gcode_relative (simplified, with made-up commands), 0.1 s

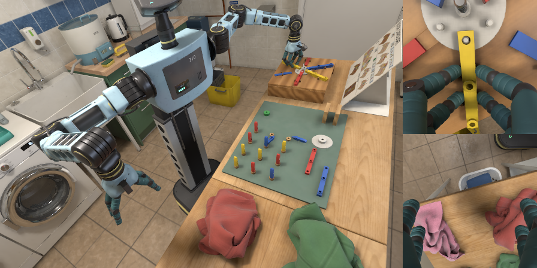R 361 -440 258, 0 0 -100, 0 100 0, 112, tips 19 -66 131, 19 66 131, -19 66 131, -19 -66 131. L 197 668 101, 1 0 -100, -33 -95 0, 14, tips 19 13 131, 19 -17 131, -19 -14 131, -19 16 131. Base. Camera 796 -450 776, -62 40 -68, 67 71 -19

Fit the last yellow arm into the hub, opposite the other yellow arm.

T2 G91 G1 X-0.1 Y0.0 Z2.2 A0.0 B0.0 C0.0 S24.7
T2 M100 (thumb) 0.0 3.1 0.0
T2 M100 (index) 0.0 -1.1 0.1
T2 M100 (middle) 0.0 -3.1 0.1
T2 M100 (ring) 0.0 1.1 0.1
